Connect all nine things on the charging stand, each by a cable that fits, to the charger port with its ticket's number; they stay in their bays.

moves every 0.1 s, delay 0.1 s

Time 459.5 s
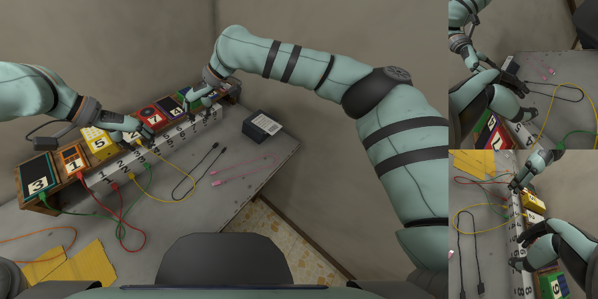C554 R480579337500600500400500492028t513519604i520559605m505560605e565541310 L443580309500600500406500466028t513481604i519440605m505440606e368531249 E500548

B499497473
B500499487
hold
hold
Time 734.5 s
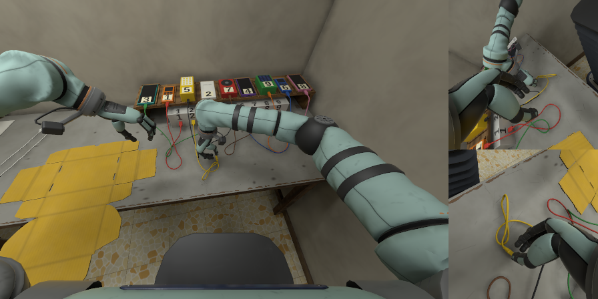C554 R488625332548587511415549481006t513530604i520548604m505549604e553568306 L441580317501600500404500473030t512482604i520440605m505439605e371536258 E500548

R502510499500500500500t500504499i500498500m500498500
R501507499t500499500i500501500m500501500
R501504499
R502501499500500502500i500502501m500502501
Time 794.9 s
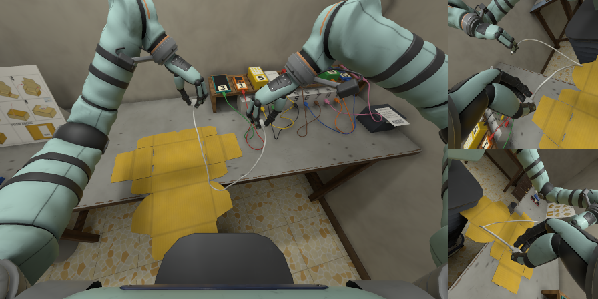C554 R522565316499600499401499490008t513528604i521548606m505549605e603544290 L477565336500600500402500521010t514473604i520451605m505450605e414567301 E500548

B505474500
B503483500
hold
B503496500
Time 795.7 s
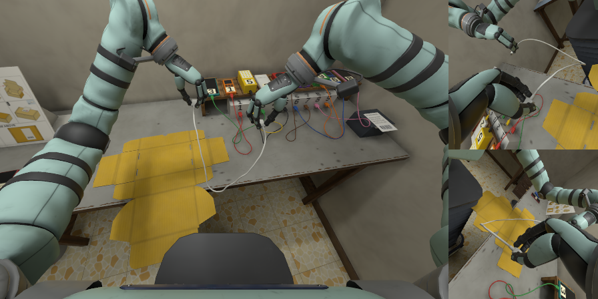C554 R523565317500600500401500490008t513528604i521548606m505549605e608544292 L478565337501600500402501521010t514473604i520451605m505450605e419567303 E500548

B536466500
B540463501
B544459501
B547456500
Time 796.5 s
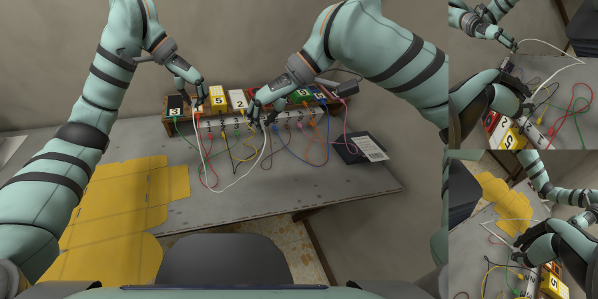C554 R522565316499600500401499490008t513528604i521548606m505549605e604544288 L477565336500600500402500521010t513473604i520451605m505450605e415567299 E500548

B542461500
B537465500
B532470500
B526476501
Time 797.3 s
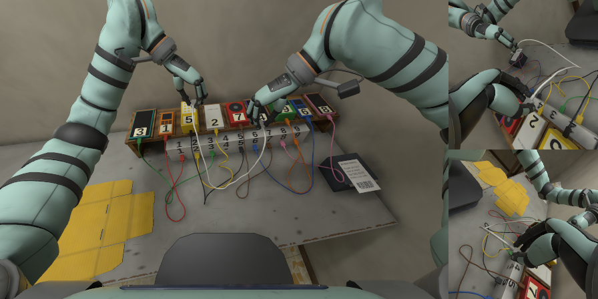C554 R521565315499600499401499490008t513528604i521548606m505549605e606544290 L477565335500600500402500521010t513473604i520451605m505450605e416567300 E500548

hold
hold
hold
hold
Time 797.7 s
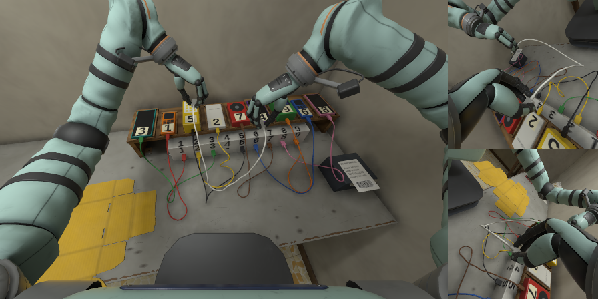C554 R522565316500600500401500490008t513528604i521548606m505549605e608544292 L478565336500600500402500521010t513473604i520451605m505450605e418567303 E500548

hold
hold
hold
hold
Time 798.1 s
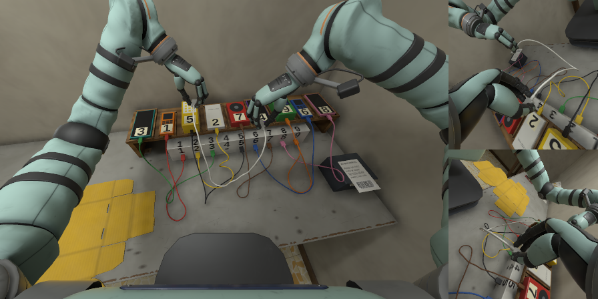C554 R522565316500600500401499490008t513528604i521548606m505549605e607544291 L477565336500600500402500521010t513473604i520451605m505450605e418567302 E500548

hold
hold
hold
hold
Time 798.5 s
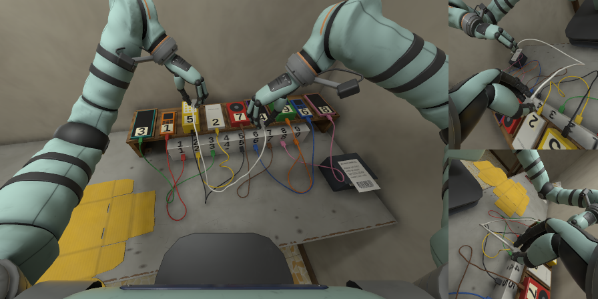C554 R522565316500600500401500490008t513528604i521548606m505549605e607544291 L477565336500600500402500521010t513473604i520451605m505450605e418567302 E500548

Le494494500
Le484482499
Le478473497
Lt498484494i498506498m499510495e478469496
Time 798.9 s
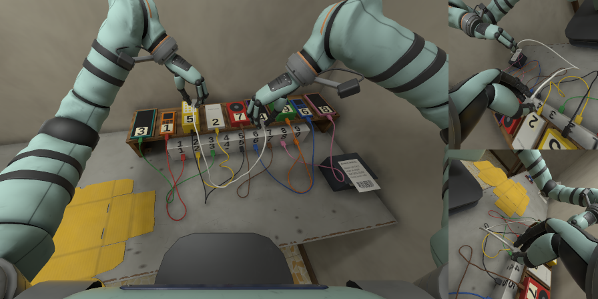C554 R522565316500600500401499490008t513528604i521548606m505549605e607544291 L478565336500600500402500521010t513473604i520451605m505450605e414563302 E500548

Ri498490496m500494498 Lt498482494i498507498m499511495e480467495
Lt499480492i498508497m499512494e484466495
Le487465494
Le490465493
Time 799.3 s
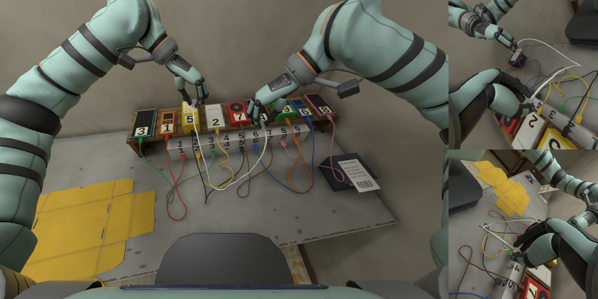C554 R522565316500600500401500490008t513528604i521547606m505549605e607544291 L478565336500600500402500521009t512473604i520451605m504450605e405548299 E500548

Le495469494
hold
hold
Lt499485495i499505498m501511495
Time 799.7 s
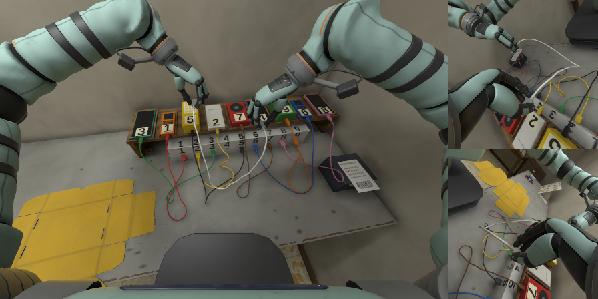C554 R522565316500600500401500490008t513528605i522547606m505549605e607544291 L477566336500600500402500521009t512472604i520452605m503450605e402536297 E500548

Lt498487496m501510495
R500499499 L500499499
R505502498 L508503494500499500500
R511505497 L518509488500497500500
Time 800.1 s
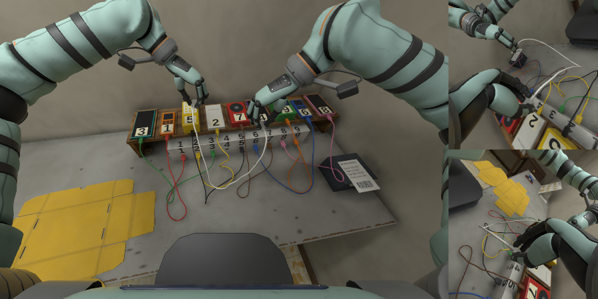C554 R522566316500600500401500490008t513528605i522547606m505549605e607544291 L478566336500600500402500521010t511474605i520452604m504450605e402537297 E500548

R514507497500499499500 L527514483500496500500
R514508498 L534517480500495500500
R513509499500499500500 L536519479500495500500t500483494
R512509500 L536520478500495499500t501481493i499506498m500511494
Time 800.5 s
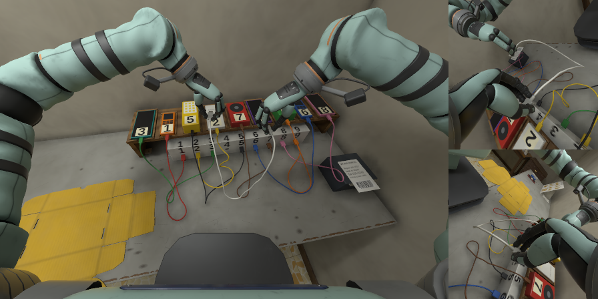C554 R529570316500600500401500488008t513528605i522547606m505549605e612547287 L493574328499600499401499514010t511474604i520452604m504450605e407540300 E500548

R511510500 L535522480501494499500t501479492i498507498m500512494e518507509
R510510501500499500500 L533526483501494500500e519507509
R510511502t504516494 L524532492500494499500i498507497e516515507
R509511503500499499500 L514538503500494499500
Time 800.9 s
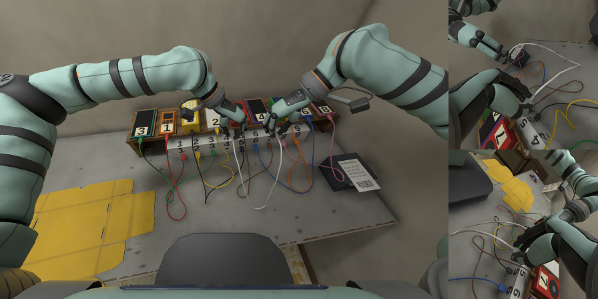C554 R533574316500600499401500488008t513528605i522547606m505549605e614549284 L506584322499600500400499506009t511473604i519452605m505450605e413542303 E500548

R507511503501499499500 L506540509500495500500
R507512503 L500540509501497500500
R507512504500499500500 L498538507501498499500
R507511504 L498535505
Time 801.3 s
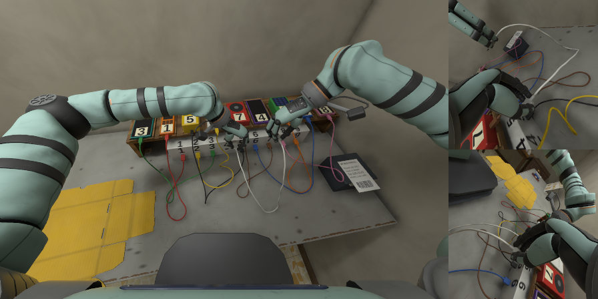C554 R537581318500600500401500486008t514528604i522547606m505549605e616552282 L509603325500600500400500500009t511473604i519452604m505450605e417552304 E500548

R507512503 L498529503
R507511503500499500500 L498522502
R505507502 L499513500t501481493i499506498
Lt501486496i499504499m500510496
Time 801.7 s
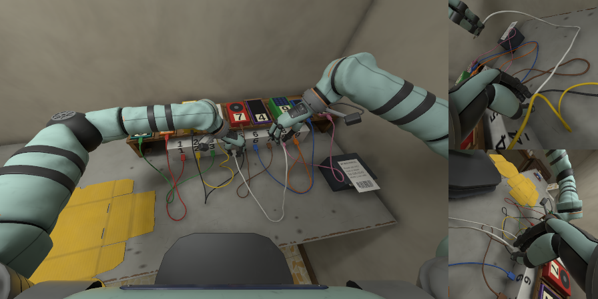C554 R541586321500600500401499485008t514528604i522547606m505549605e617556280 L508616327500600500400500499009t511473604i519452604m505450605e417562303 E500548

R499499499501500499500
hold
R499498499500500500500
hold
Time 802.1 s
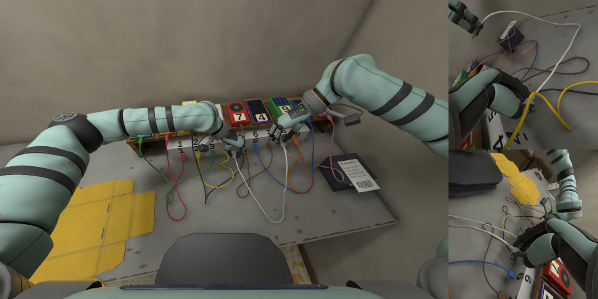C554 R541587321500600500401500485008t514528604i522547606m505549605e617556280 L508616327500600500400500499010t512473605i520451605m505450605e417562303 E500548

hold
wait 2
L498498499
hold
L499499499
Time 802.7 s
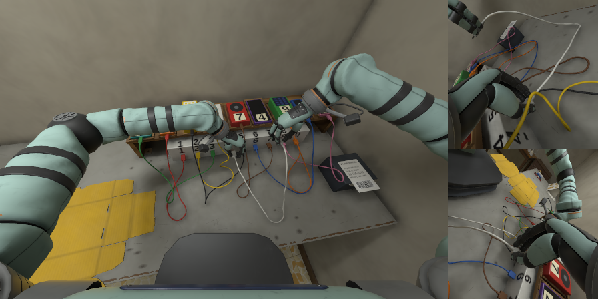C554 R541587321500600500401500485008t514528604i522547606m505549605e617556280 L508616327500600500400500499010t512473605i520451605m505450605e417562303 E500548

Rt502516494
hold
L498500500500501500500
L493506502500504500500
L490511504500507500500
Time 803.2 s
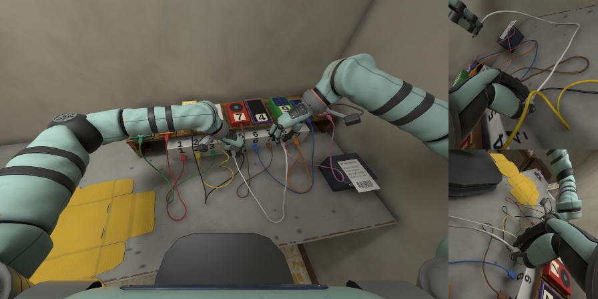C554 R541587321500600500401500485008t514528604i522547606m505549605e617556280 L508616328500600500400500499010t512473605i520451605m505450605e417562303 E500548

L489513506500508500500
L490512506500507500500t501484495i499505498m499510495
L494508506t501482494i499506498m499511494
L497505506t500485495i499505498
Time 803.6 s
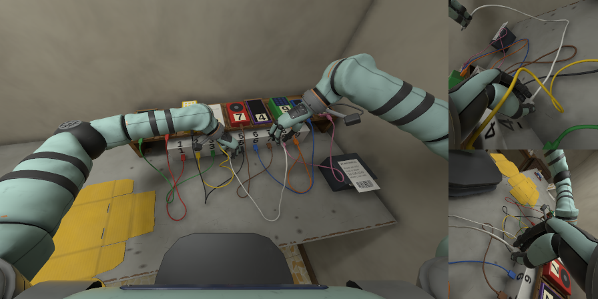C554 R541587321500600500401500485008t514528604i522547606m505549605e617556280 L503622331500600499401500511010t512473605i520451605m505450605e417568302 E500548

L498503505t500486495m500510495
L498501503
L499500500501501500500
L499499499
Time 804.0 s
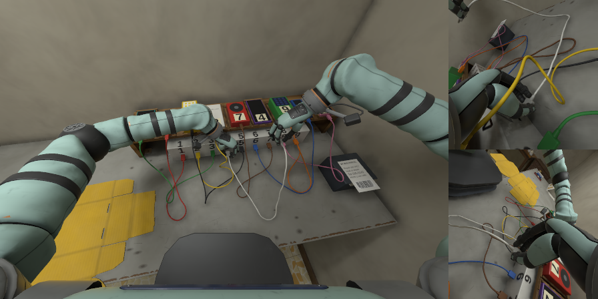C554 R541586321500600500401500485008t514528604i522547606m505549605e617556280 L503624333500600499401500511010t513473605i520452605m504450605e418569302 E500548

L499498499500500500500
hold
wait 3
L499499501
L499499503
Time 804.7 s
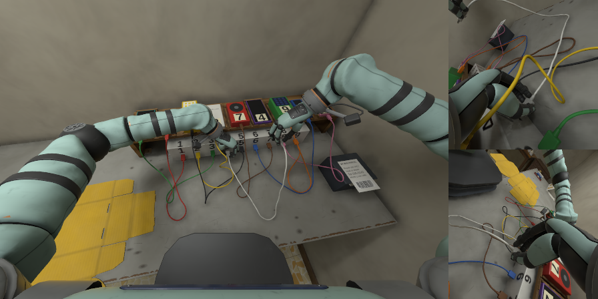C554 R541587321500600500401500485008t514528604i522547606m505549605e617556280 L503624333500600500401500512010t513473605i520452605m504450605e418569302 E500548

L498499502
hold
L497498500t499485495
Lt498486495
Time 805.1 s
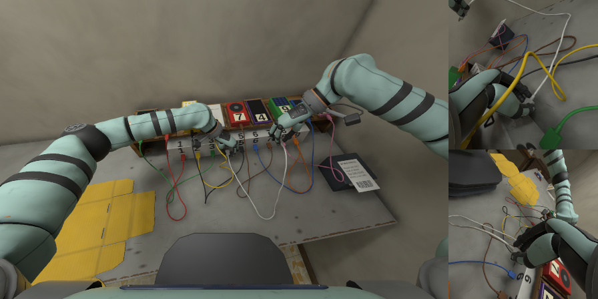C554 R541586321500600500401500485008t514528604i522547606m505549605e617556280 L502624334500600500401500512010t513473604i520451605m504450605e418569302 E500548

L497499500t499484495i499506498m501511495
Lt499482493i499507497m500512494
Lt500480492i498508497
L499499500
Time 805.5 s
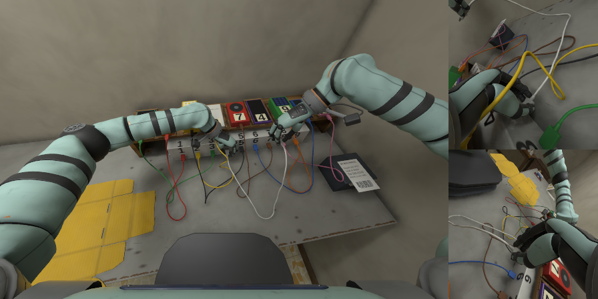C554 R541586321500600500401500485008t514528604i522547606m505549605e617556281 L502624334500600500401500512010t512473604i520452605m505450605e418569302 E500548

Lt501477491i498509497m500515493
Rt502516495m499493497 L499499501t501475490i498510496m500516492
L498499503500501500500t501475489i498511495m500516491
L498499504
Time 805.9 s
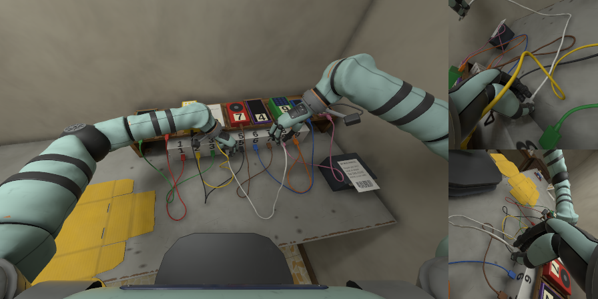C554 R541586321500600500401500485008t514528604i522547606m505549605e617556281 L502624334500600500401500512009t512472604i520451605m504450605e418569302 E500548

R499499499 L498499504t503473487i498512495m503514493
L498499504
hold
hold
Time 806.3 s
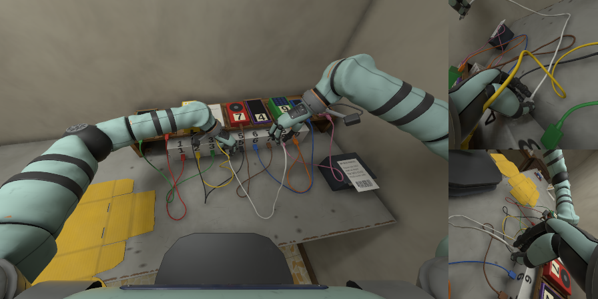C554 R541587321500600500401500485008t514527605i522547605m504548605e617556281 L502624336500600499401500513008t514471604i520450605m502450605e419569302 E500548

L498499502501500500500
hold
L497499504500500500500t502472486i497514494m502516492
L497499505
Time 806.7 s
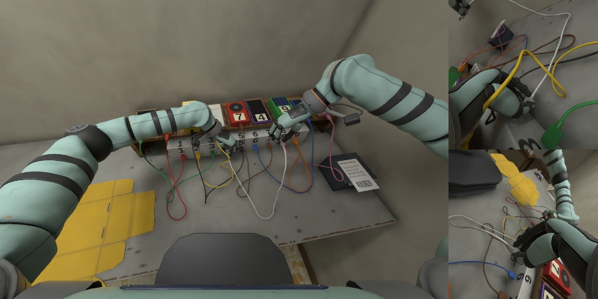C554 R541587321500600500401500485008t514527605i522547605m504548605e617556281 L502624336500600500401500513008t515470604i520450605m502450605e419569302 E500548

L497500505i497515494
L496500506
L495499507
L495499508
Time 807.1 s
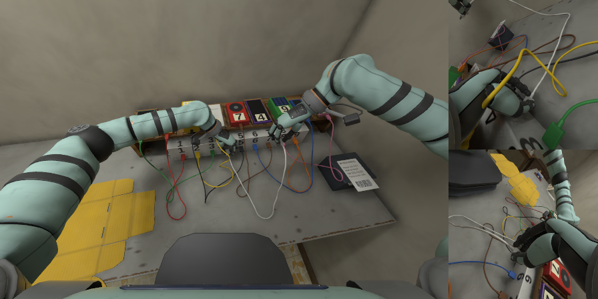C554 R541587321500600500401500485008t514527605i522547605m504548605e617556282 L501624337500600499401500514007t516469604i520448606m500450605e419570303 E500548

L497500508
hold
L495499506
L494499506
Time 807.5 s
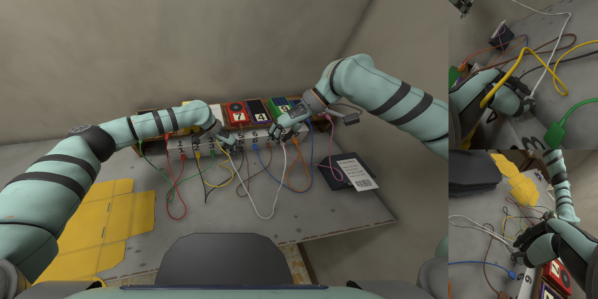C554 R541587321500600500401500485008t514527605i522547605m504548605e616556282 L502624337501600499401501514006t518468603i520447606m500450605e420570303 E500548

hold
L495500506
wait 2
L494500506t499477488m505514493
L492499506t498478489i497517494
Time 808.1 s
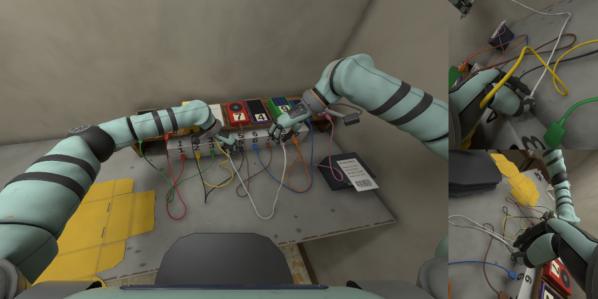C554 R541587321500600500401500485008t514527605i522547605m504548605e616556282 L501624337501600499401501514006t518467603i520447606m500450605e419570303 E500548

L491499506t498479490
L491500505i496517494
L493500505m498517492
L495499505t497481491i495517494
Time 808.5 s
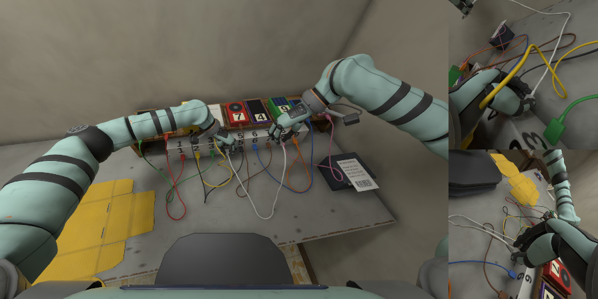C554 R540587321500600500401500485008t514527605i522547605m504548605e616556282 L500624337501600499401501514008t519467603i523445606m507446606e418570302 E500548

L497499505
L497500506
L495500505
Rt501517494i496490496 L493500505m498517493
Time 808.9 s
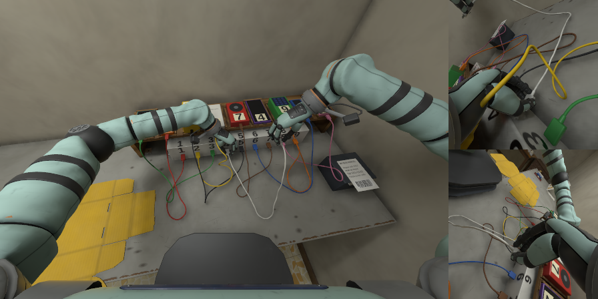C554 R541587321500600500401500485008t514527605i522547605m504548605e617556282 L501624338501600499401501514008t519467603i523446606m507447606e419570303 E500548

hold
L494500505m498517493
hold
hold
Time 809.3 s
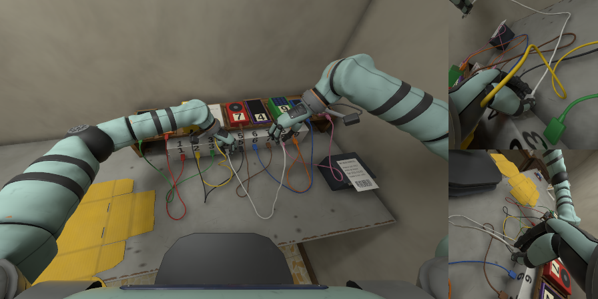C554 R540587321500600500401500485008t513527605i519548606m504548605e616556282 L500624338501600499401501514008t519467603i523445606m507446607e418570303 E500548

hold
L495500506t498477488i494519493m497519491
Lt499470482i493523491m497523488
L495500507t499469481i493523490
L495501509i494524490m502523488
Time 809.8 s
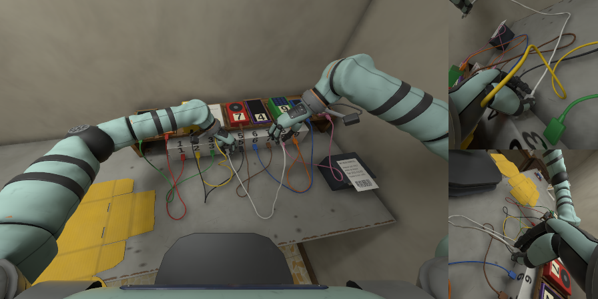C554 R541587321500600500401500485008t513528605i519548606m504548605e616556282 L501624338501600499401501514007t519466603i522445606m502448606e419570303 E500548

L496501509
L496500507t498468480
L495499505t498466479m497524487
L493500505
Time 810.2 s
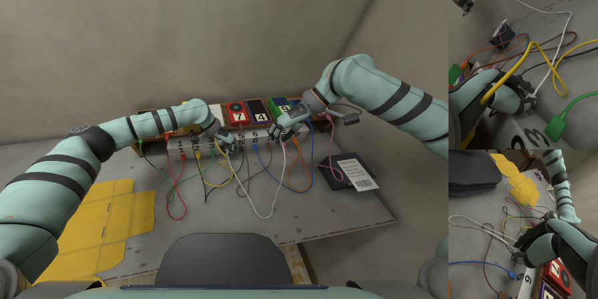C554 R541587321500600500401500485008t513528605i519548606m504548605e617556282 L501624339501600499401501514007t521467604i528448605m507448606e420570303 E500548

hold
L495501505
hold
hold
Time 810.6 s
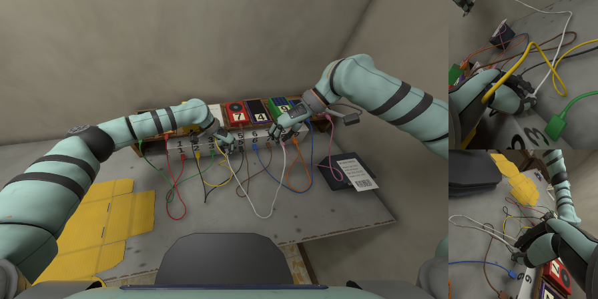C554 R541587321500600500401500485008t513528605i519548606m504548605e616556282 L500624339501600499401501514007t521467604i528448605m507447607e419570303 E500548

L496500505
hold
hold
L497501506
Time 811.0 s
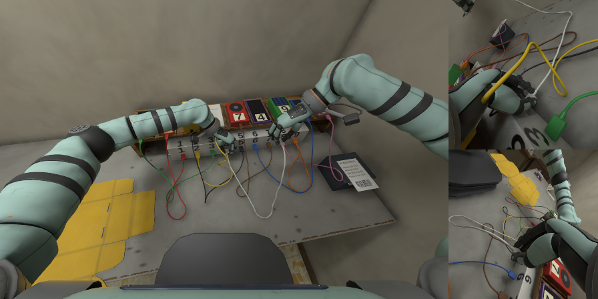C554 R541587321500600500401500485008t513528605i519548606m504548605e616556282 L500624339501600499401501514007t521467604i528448605m507447607e419570303 E500548

Rt501516494i499490496
L498500506
L499500506
L499500507
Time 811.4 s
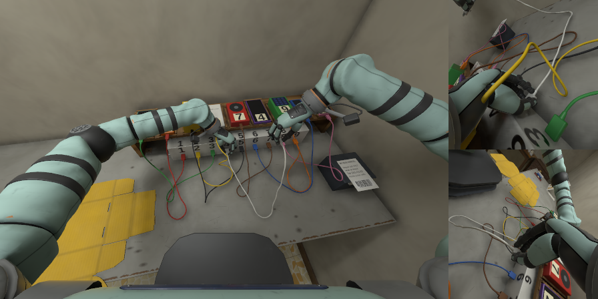C554 R541587322500600500401500485008t512527604i520547605m504549605e617556282 L501624339501600499401501514007t521468604i528449605m507448607e420570304 E500548

L499500507
hold
L497501506
hold
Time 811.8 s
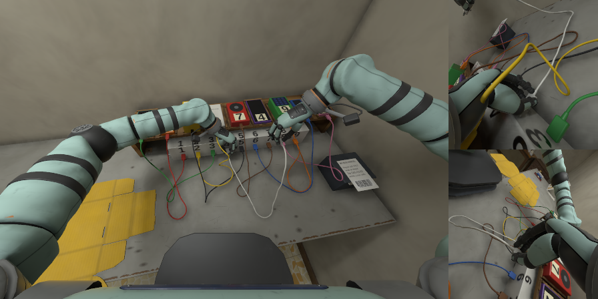C554 R541587322500600500401500485008t512527604i520547605m504549605e617556282 L501624339501600499401501514006t522468604i528449605m506449606e421570304 E500548

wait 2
L498500505
L499500504
L500500504
L501500505
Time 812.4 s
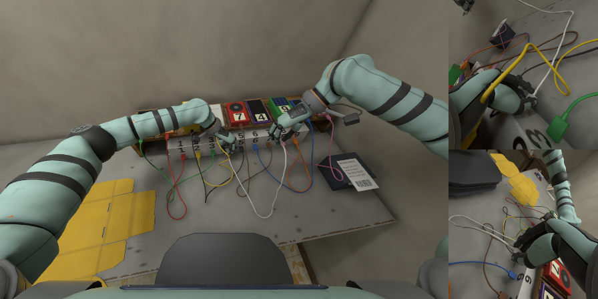C554 R541587321500600500401500485008t512527604i520547605m504549605e617556282 L501624339501600499401501514006t522468604i528449605m506449606e421570303 E500548

L500499506
L499499507
L498500507
hold
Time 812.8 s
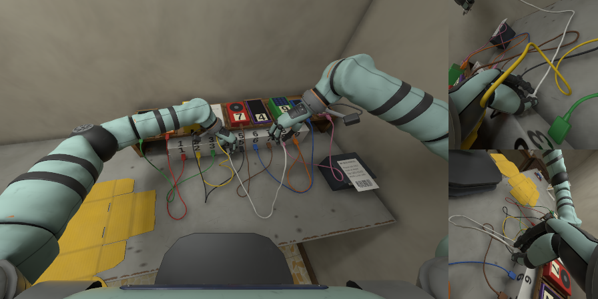C554 R541586321500600500401500485008t512527604i520547605m504549605e617556282 L502624340501600499401501514006t523468604i528449605m506451606e422570304 E500548

hold
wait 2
L498500504t495467481i489520492m498520489
L497500502t495469483i489519493m498519490
L497500500t494471484i489518493
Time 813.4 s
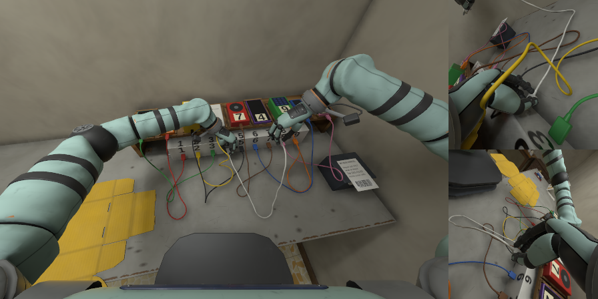C554 R541587322500600500401500485008t512527604i520547605m504549605e617556282 L502624340501600499401501513006t523468604i528449605m506451606e421570304 E500548

L497500499t495472485m499518490
L497500500t496473486m500518490
Lt497474487m500518490
Li497520493
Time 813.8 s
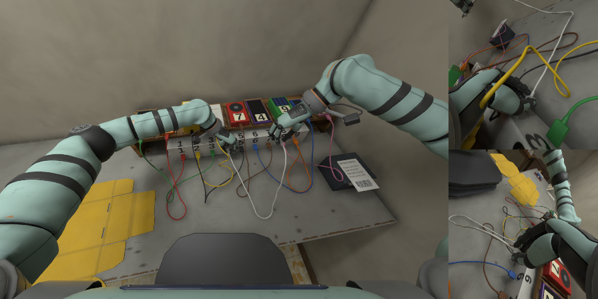C554 R541587321500600500401500485008t512527604i520547605m504549605e617556281 L502624338500600499401501514007t519467604i520446606m505449607e420570303 E500548

Lt497475488m500518491
Lt498480491i497515495m500514493
Lt499492497i497505498m500505498
Lt500499500i498499500m500499500
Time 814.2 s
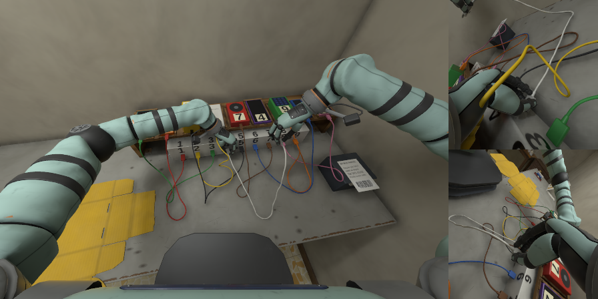C554 R541587321500600500401500485008t512527604i520547605m504549605e617556281 L502624338500600499401501514007t520469604i523448606m504450607e420570302 E500548

Lt500501500i499498500m500499500
Lt499502500i499498500m500499500
Li499498500m500498500
Lt498506500i497496499m500495499
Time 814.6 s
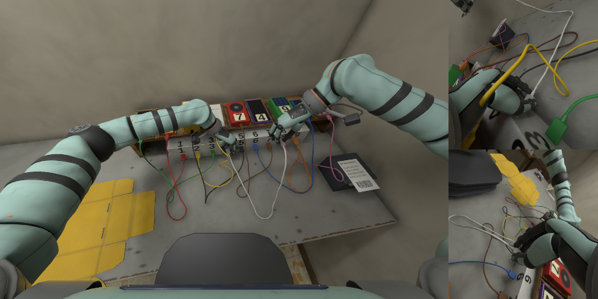C554 R541587321500600500401500485008t512527604i520547605m504549605e617556281 L502624338500600499401500514012t520470604i523443607m504446607e420570302 E500548

Lt496509500i497494498m501493498
Rt503516494m500493496 Lt495508500i497496498m501495498
Lt494506500m501499499
Lt494505500i500502500
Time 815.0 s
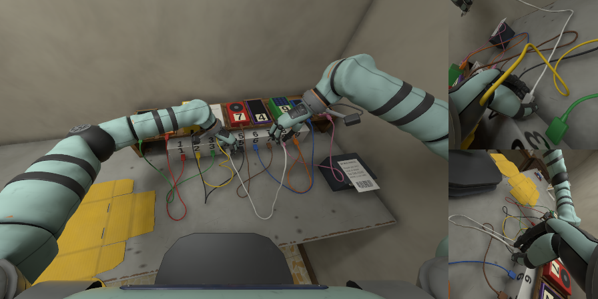C554 R541587321500600500401500485008t513527604i520547605m505548605e617556281 L502625338500600500401500513025t517476604i520438605m505440605e420570302 E500548

Lt494505500i500504501
Lt494505500
Li500502500
Lt495504500
